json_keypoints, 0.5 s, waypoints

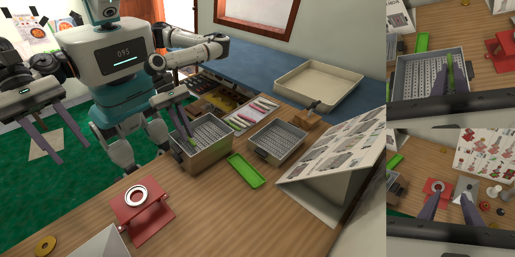R 449 -316 271, 66 7 -74, 10 -99 0, 52. L 498 -9 133, 64 -8 -77, -13 -99 0, 15. Base. Camera 858 -307 600, -54 49 -68, 69 72 -3
{"right": {"points": [369.6, -324.1, 360.5, 445.6, -279.9, 271.3, 453.0, -351.1, 271.1]}, "left": {"points": [422.0, 1.1, 225.2, 496.2, -25.8, 133.2, 500.6, 8.5, 133.2]}, "base": [0.0, 0.0, 0.000]}

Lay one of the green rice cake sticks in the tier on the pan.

{"right": {"points": [369.8, -324.4, 360.3, 445.8, -280.2, 271.1, 453.2, -351.4, 270.9]}, "left": {"points": [422.2, 1.0, 191.5, 496.3, -25.5, 99.4, 500.6, 7.9, 99.4]}}
